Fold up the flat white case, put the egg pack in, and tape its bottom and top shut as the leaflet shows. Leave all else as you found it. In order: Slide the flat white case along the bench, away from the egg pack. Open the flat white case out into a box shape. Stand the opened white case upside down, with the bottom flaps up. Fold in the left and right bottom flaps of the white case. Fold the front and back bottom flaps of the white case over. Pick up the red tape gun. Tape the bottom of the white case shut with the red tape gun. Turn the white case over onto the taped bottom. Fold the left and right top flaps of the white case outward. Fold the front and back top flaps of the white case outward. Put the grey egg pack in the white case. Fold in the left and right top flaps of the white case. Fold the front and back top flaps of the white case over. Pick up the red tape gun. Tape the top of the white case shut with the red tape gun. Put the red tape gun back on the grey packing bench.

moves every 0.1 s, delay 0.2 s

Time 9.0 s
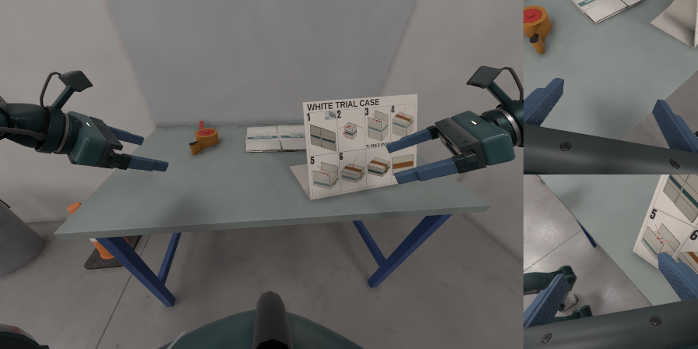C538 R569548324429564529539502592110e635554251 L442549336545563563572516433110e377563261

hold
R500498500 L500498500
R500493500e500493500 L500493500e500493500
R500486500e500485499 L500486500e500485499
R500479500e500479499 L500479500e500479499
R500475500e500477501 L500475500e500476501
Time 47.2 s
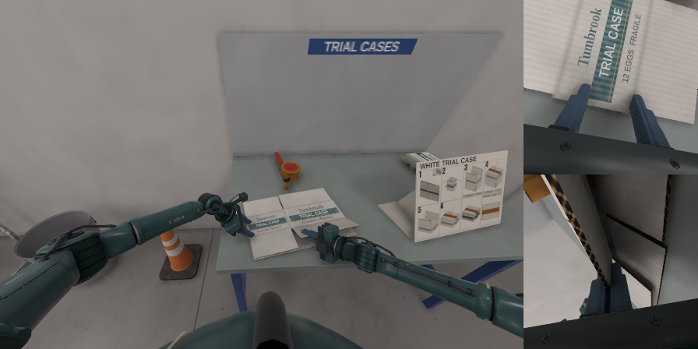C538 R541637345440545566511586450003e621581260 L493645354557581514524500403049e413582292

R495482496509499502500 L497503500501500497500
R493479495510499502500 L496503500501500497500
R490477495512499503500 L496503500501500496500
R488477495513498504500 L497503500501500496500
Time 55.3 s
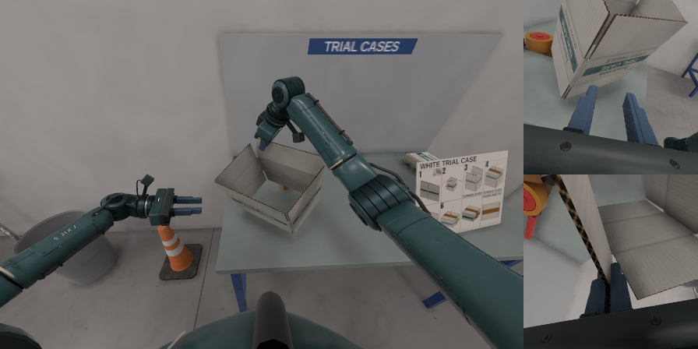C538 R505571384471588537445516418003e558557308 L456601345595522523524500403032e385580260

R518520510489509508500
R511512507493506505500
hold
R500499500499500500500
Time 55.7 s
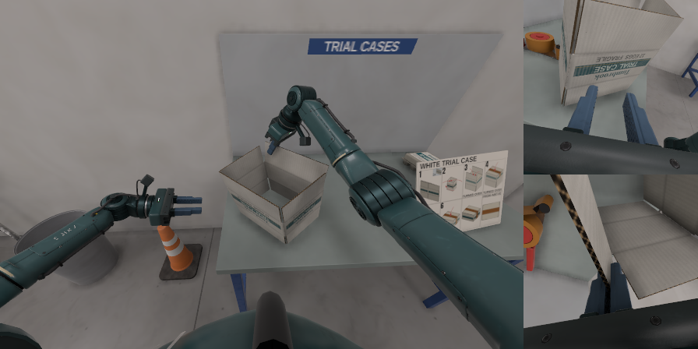C538 R512580388465590527434496425003e558556308 L456601345595522523524500403032e385580260

hold
hold
R503504503
R506509506500500499500
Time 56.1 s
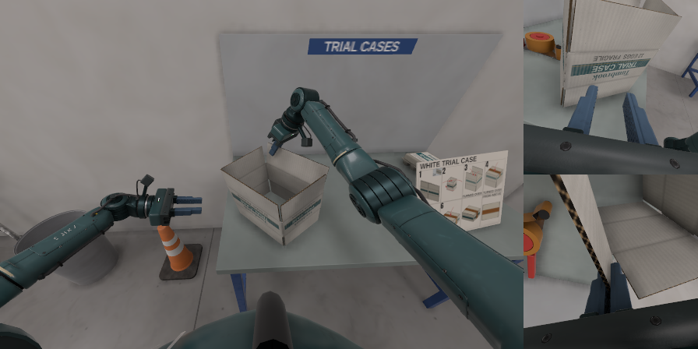C538 R513580389464590526433495426003e558555308 L456601345595522523524500403032e385580260

R507511508501500499500
R508512509501500498500
R508512509501500498500
R507512508501500498500
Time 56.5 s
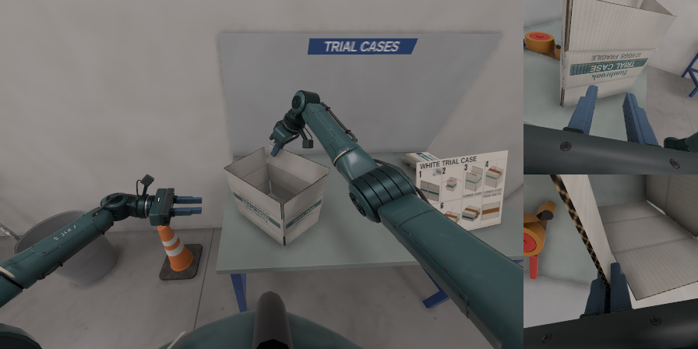C538 R515583392465590527433496426003e557554308 L456601345595522523524500403032e385580260

R507511508501500498500
R507511508501500498500
R504507504
hold
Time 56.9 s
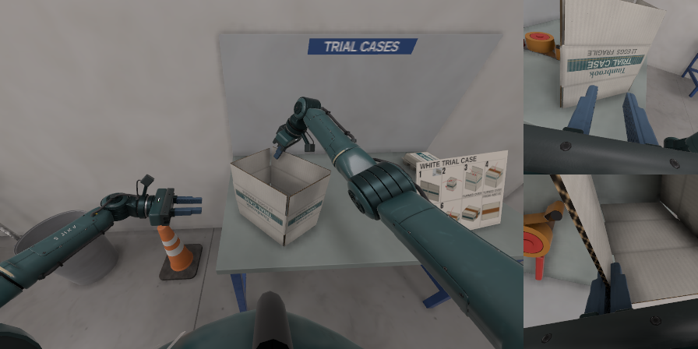C538 R519588396466590528433499425003e556551309 L456601345595522523524500403032e385580260

R501502500
hold
hold
L504504511498494504467
L507508522496489508500
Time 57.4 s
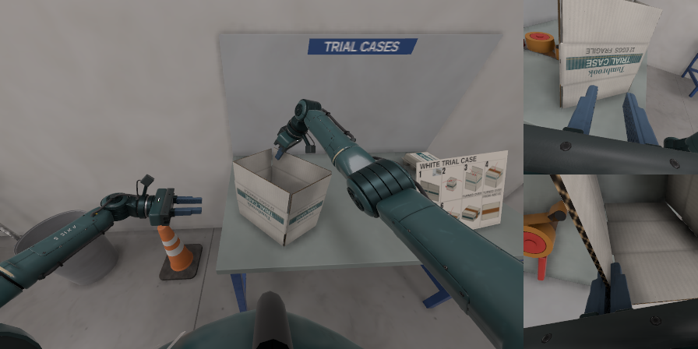C538 R519589397467590529433499425003e556551309 L456601345595522523524500403032e385580260

L509509527495487509500
L509509528494487509500
L508509527494487509500
L508508526495486510500
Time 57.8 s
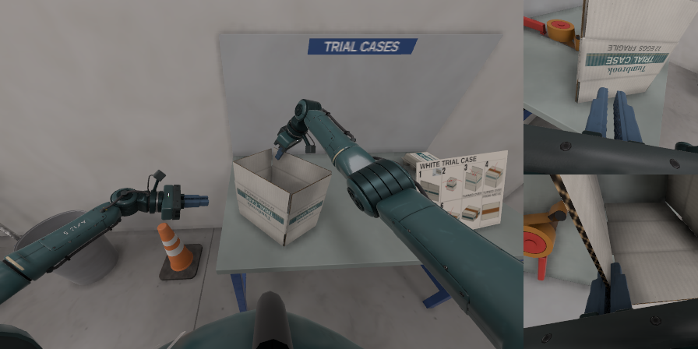C538 R519589397467590529433499425003e556551309 L460605355586536537540497409000e386578265

L508508526495486510500
L507508526495487509500
L507509525495487509500e509487525
L508509526494486510500
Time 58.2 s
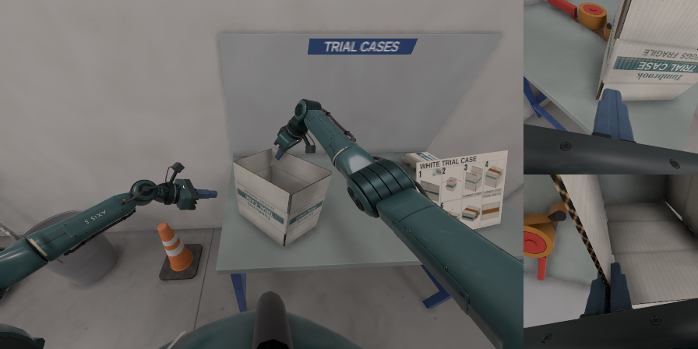C538 R519589397467590529433499425003e556551309 L463608366571550549558497419000e388574274

L507508526494486510500
L509508525495488509500
L519505528497492505500
L531502527499497502500
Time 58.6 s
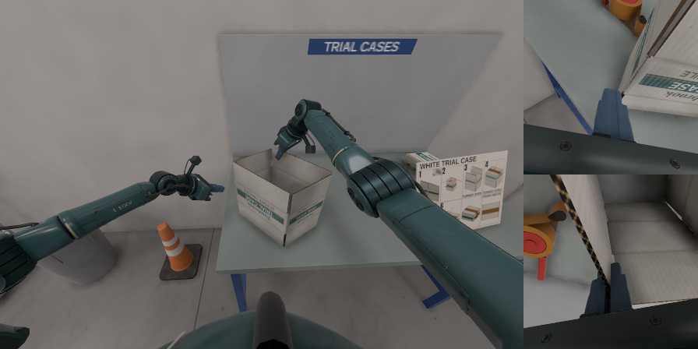C538 R519589397467590529433499425003e556551309 L467612378553563556573500431000e395571285

L533500511
L529500493
L524500480
R500502500 L524500475
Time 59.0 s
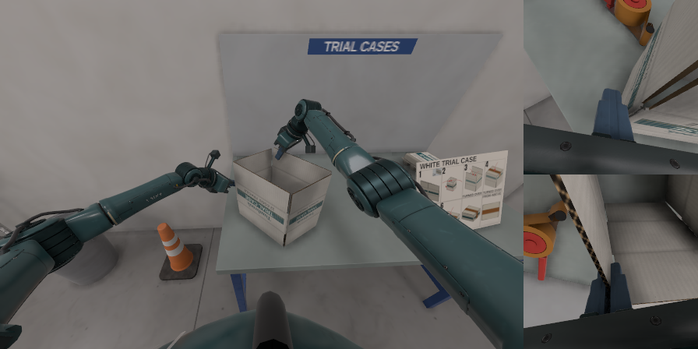C538 R519589397467590529433499425003e556551309 L480612383550565557575501433000e405573293

L525501476
L528501478
L530501481
L532500485e515508505
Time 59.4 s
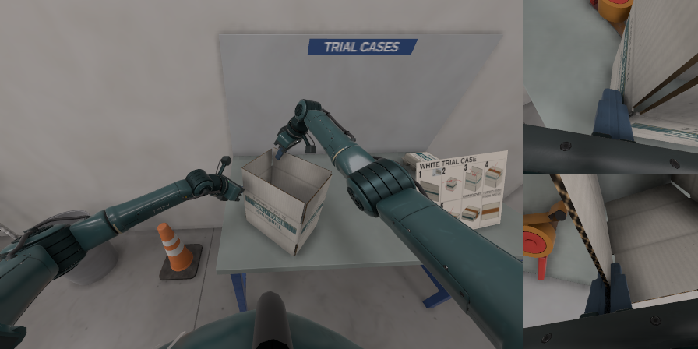C538 R519589397467590529434500425003e556551309 L491613373550565557575501434000e407577292

L533500490e519507508
L535500494e523507509
L536500498e527506510
L534500502e528505510
